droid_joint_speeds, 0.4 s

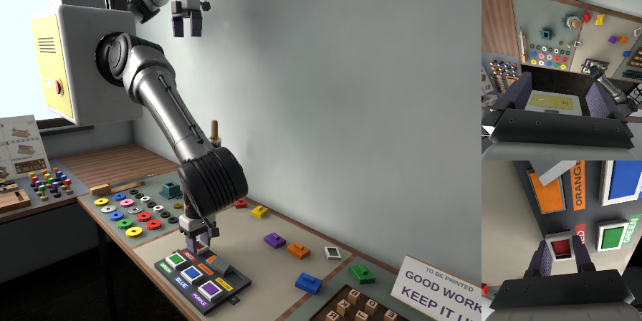R joints -16 63 -50 128 22 -67 153, 148 -304 39, 0 0 -100, -100 0 0, 38. L joints 120 18 -78 109 124 -99 97, 340 0 638, 0 0 -100, 0 -100 0, 94. Torso joints 438. Base. Camera -303 -949 583, 65 68 -34, 73 -69 2

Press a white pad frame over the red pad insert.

[0.01, -0.09, -0.02, -0.15, -0.03, 0.06, -0.05, 0.70, 0.00, 0.00, 0.00, 0.00, 0.00, 0.00, 0.00, 0.00, 0.000, 0.000, 0.000, 0.000]
